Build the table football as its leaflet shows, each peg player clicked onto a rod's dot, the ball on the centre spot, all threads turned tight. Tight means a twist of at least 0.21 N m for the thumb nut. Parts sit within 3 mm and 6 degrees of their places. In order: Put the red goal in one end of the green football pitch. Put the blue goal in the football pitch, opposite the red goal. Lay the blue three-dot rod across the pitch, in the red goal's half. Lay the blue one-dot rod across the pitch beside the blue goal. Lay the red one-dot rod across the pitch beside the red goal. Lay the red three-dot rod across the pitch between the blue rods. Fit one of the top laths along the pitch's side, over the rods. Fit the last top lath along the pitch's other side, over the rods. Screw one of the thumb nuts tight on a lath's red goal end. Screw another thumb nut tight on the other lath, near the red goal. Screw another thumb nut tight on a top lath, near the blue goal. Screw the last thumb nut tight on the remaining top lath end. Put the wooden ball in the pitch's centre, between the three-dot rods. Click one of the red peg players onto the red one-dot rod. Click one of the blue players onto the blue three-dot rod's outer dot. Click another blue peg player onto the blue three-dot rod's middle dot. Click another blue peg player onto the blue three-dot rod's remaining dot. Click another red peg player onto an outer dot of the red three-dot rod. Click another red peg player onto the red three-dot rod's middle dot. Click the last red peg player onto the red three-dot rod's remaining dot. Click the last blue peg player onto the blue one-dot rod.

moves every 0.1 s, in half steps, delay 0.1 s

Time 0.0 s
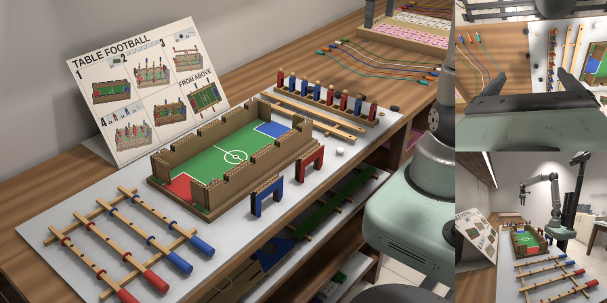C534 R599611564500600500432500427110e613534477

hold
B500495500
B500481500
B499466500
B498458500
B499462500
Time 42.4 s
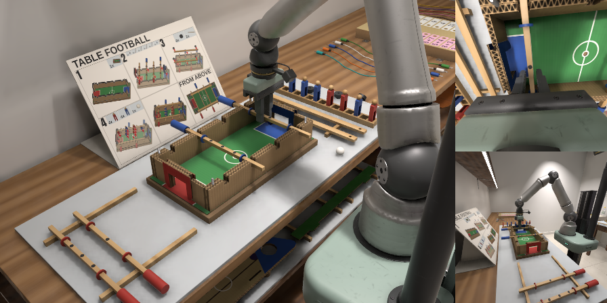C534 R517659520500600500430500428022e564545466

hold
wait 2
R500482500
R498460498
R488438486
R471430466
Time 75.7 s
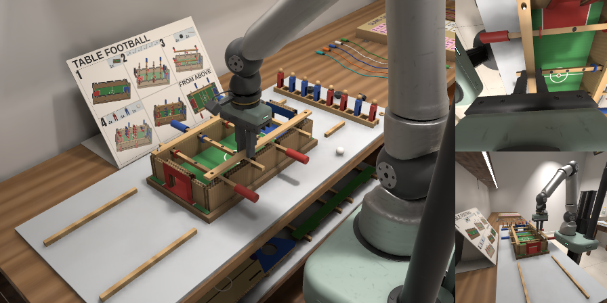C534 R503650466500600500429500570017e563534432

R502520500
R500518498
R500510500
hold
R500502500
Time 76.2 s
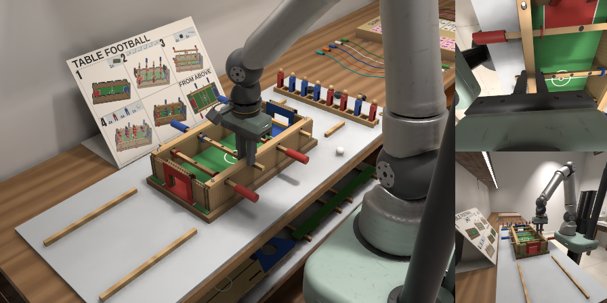C534 R503655466500600500429500570017e562535436

hold
R500502500500500500511
hold
hold
hold
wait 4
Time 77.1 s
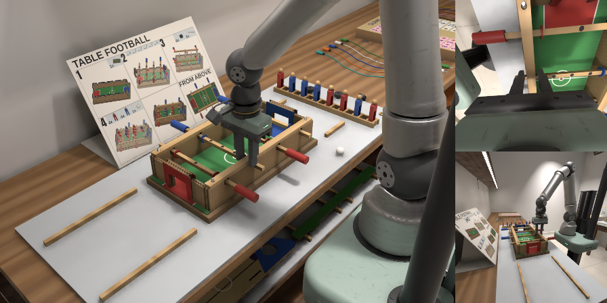C534 R503655466500600500429500570028e562535437

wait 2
R503484508500496500500
R509466517500488500500
R520458544500472500500
R533462572500456500503
R542474593500444500500
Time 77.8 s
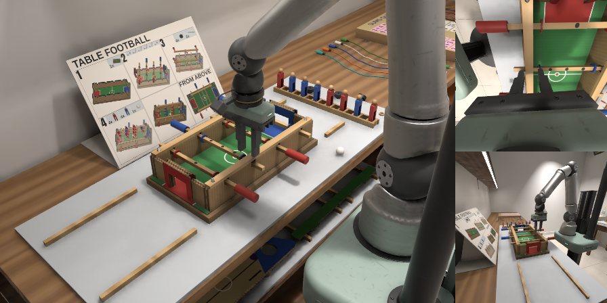C534 R505649471500600500421500562028e565534433

R549486602500434498500
R550492608500430498500
R550494608500432500500
R552496610500432500500
R552496610502430500504e526520567
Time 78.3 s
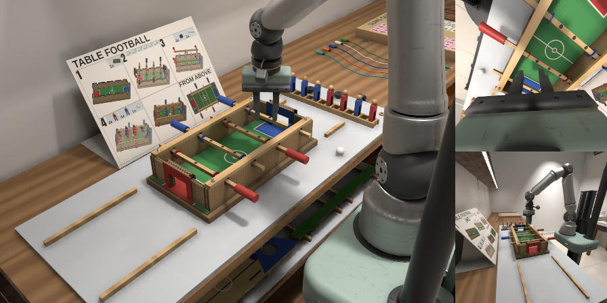C534 R518645498500600500400500507031e568535443

R550494608502430500500
R550494608502432500500
R548494608502432500500
R550494608500430500503
R552494608500430500500
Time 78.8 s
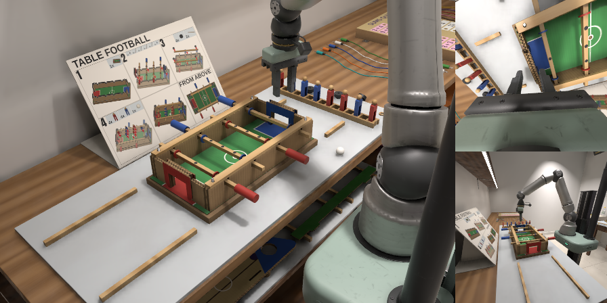C534 R532643529500600500417500444035e575542461

R550496610502432500500e539548573
R550496608502432500500
R550496608502432500500
R550500608502432500500
R550508608502432500504
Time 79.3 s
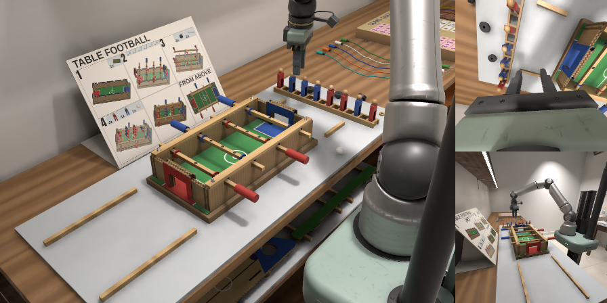C534 R546642558500600499468499405038e585556481

R547528602502434500500
R540550591502442500500
R530570568502456500500
R518580544502472498500
R507568521502486500500e505544523
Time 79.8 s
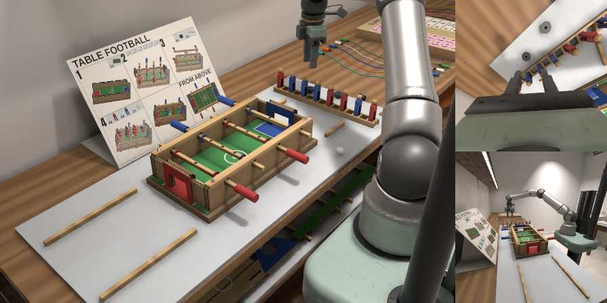C534 R558652584499600499523499403042e588578500

R499548508e508524511
R500522500e505508503
R498506500
R500500500
hold
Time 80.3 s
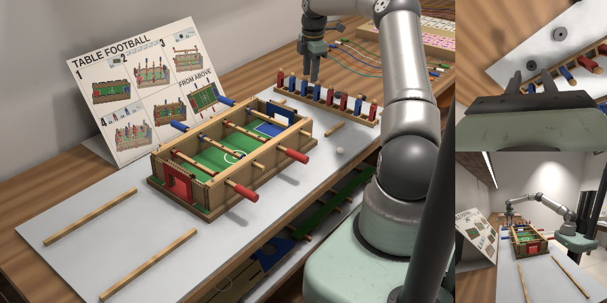C534 R559663587500600500529500404042e589585503

hold
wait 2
R500516500
R502532498
R502544498
R502546500
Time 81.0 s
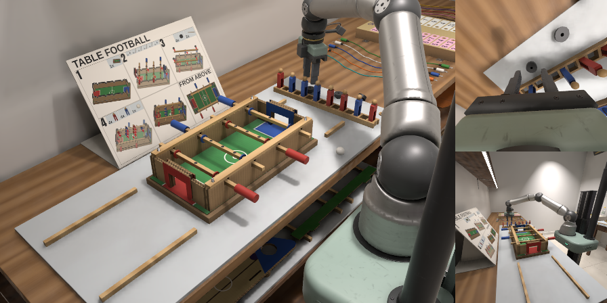C534 R559666586500600500529500404042e589586504

R500540500
R500526500
R500512500
R500504500
hold
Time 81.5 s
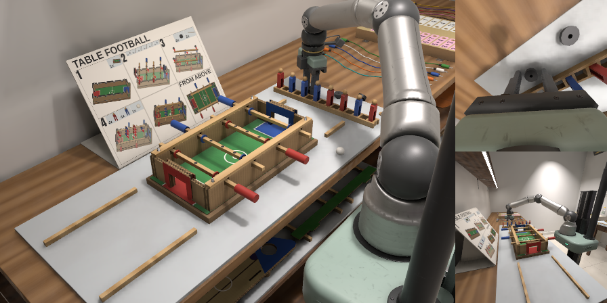C534 R559675586500600500529500404042e589589505

R500500500500498500460
R500500500500498500460
R500500500500500500472
hold
hold
hold
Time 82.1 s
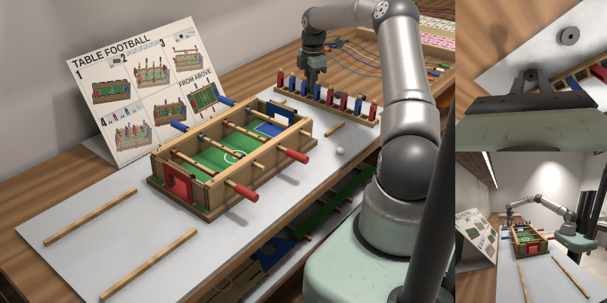C534 R559675586500600500530500405027e589589505

R500480500
R500458498
R495430495500498500500
R488410490500494500500
R476398477500488500500
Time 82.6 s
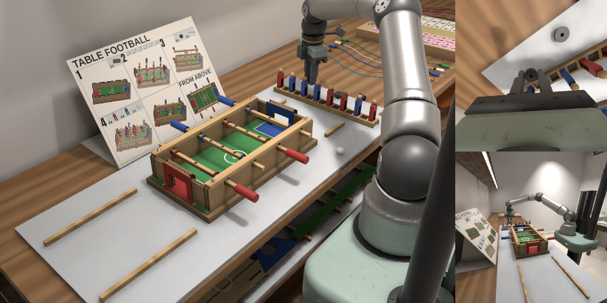C534 R558663586500600500531500405027e589585503

R464400463500480498500e495446468
R448416447500472498500
R434438435498466500500
R422462422498460500500
R417484417500456500500
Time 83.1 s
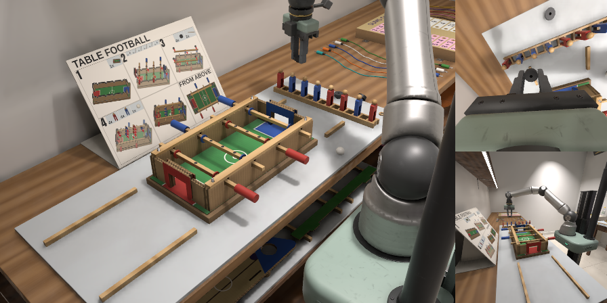C534 R545641572500600500553500415027e587570494

R415496415500454500500
R415500415498454500500e489474479
R415502417498456500500e489480483
R417502417498456502500e484482484
R415502415498456500500e478484485
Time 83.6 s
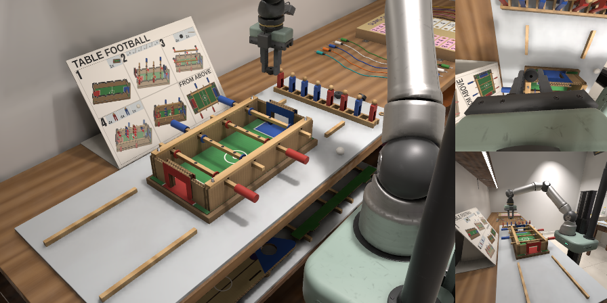C534 R522640549500600500584500445027e583560486

R415500415500456500500e474488490
R415502415500456500500
R415502415500454500500
R415502417500456500500
R415502415498456500500
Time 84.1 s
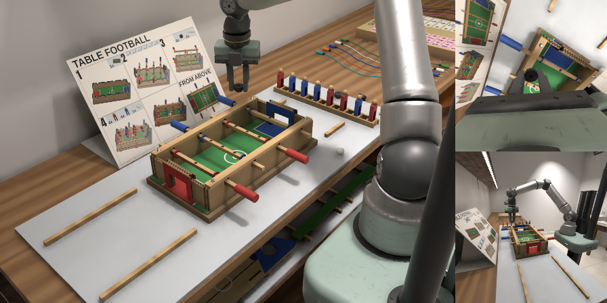C534 R501641528500600500598500481027e575557483

R415500417498456500500
R415502417500456502500e454512507
R417502415500456502500
R417502415500454500500
R415500415500454500500
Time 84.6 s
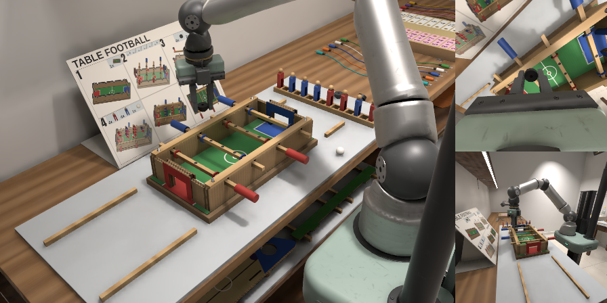C534 R475641502500600500596500528027e563559484

R415502417498456500500
R422502424500460500500
R434502433500466502500e441522498
R450500449500474502500e458520500
R467500466500482500500
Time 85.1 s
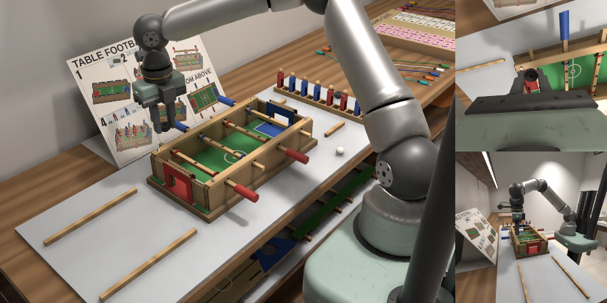C534 R456641483500600500581500559027e545564483

R481500483500490500500
hold
hold
hold
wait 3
R500516500
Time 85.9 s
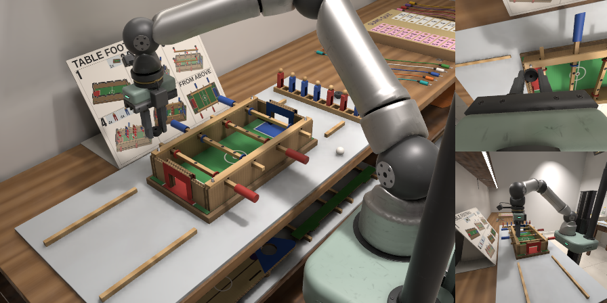C534 R451642478500600500575500566027e540566483

R500532500
R500538498
R500532498
R500526500
R500520500
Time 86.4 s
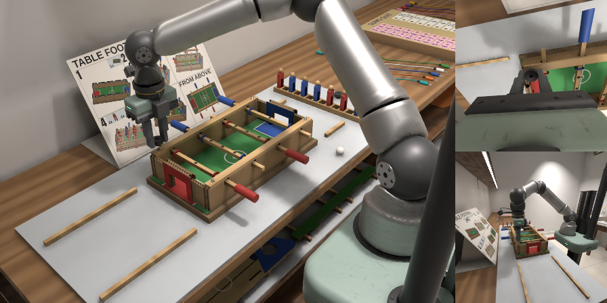C534 R451649478500600500575500566027e539568484

R500512500
R500504500
hold
hold
R500502500500550500500
R500502500500600500500
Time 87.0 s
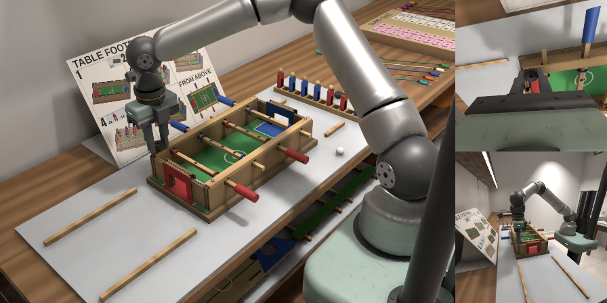C534 R451651478500600500575500566027e539569485

R500502500500616500500e493472469
R500502500500618500500
R500502500500618500500
R500502500500618500500
R502502500500618500500e491478467
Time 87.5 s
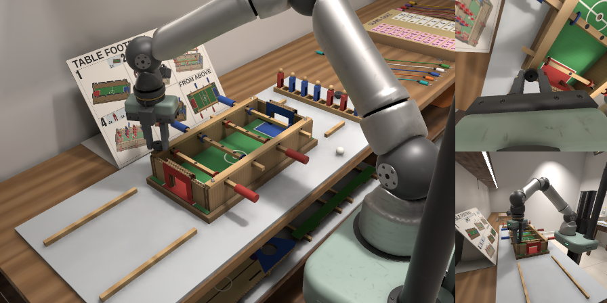C534 R451651478500600500595500469027e536562476

R502502500500618500500
R502502500500618500500
R502502500500618500500
R502502500500618500500
R502502500500618500500e490488471
